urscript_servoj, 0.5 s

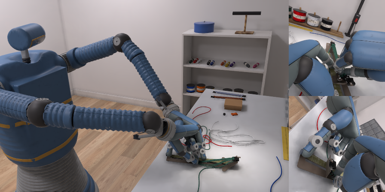R joints 93 10 75 38 -44 -40 -79, 989 -30 30, 46 4 -89, 17 98 13, 0, tips 23 70 195, 31 92 197, 11 72 101, -19 69 90. L joints 114 5 19 73 -58 16 87, 940 10 25, 18 -75 -64, -98 -22 -1, 90, tips 29 4 199, 27 -152 202, 11 -72 103, -19 -69 91. Torso joints 58. Camera 1231 -939 729, -43 82 -39, 89 44 -4
servoj([1.6208, 0.1805, 1.3151, 0.6549, -0.7736, -0.7003, -1.3753]) # right
rq_move(255) # right
set_thumb([0.023, 0.070, 0.195]) # right
set_index([0.031, 0.092, 0.197]) # right
set_middle([0.011, 0.072, 0.101]) # right
set_ring([-0.019, 0.069, 0.090]) # right
servoj([1.9890, 0.0799, 0.3276, 1.2676, -1.0050, 0.2819, 1.5245]) # left
rq_move(106) # left
set_thumb([0.029, 0.004, 0.199]) # left
set_index([0.027, -0.152, 0.202]) # left
set_middle([0.011, -0.072, 0.103]) # left
set_ring([-0.019, -0.069, 0.091]) # left
set_torso([0.058])

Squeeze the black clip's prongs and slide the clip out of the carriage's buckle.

servoj([1.6361, 0.1749, 1.3168, 0.6264, -0.7648, -0.7322, -1.3831]) # right
rq_move(254) # right
set_thumb([0.028, 0.076, 0.193]) # right
set_index([0.031, 0.087, 0.196]) # right
servoj([1.9875, 0.0766, 0.3237, 1.2685, -0.9981, 0.2822, 1.5218]) # left
set_thumb([0.027, 0.003, 0.199]) # left
set_index([0.027, -0.152, 0.201]) # left
set_ring([-0.019, -0.069, 0.090]) # left
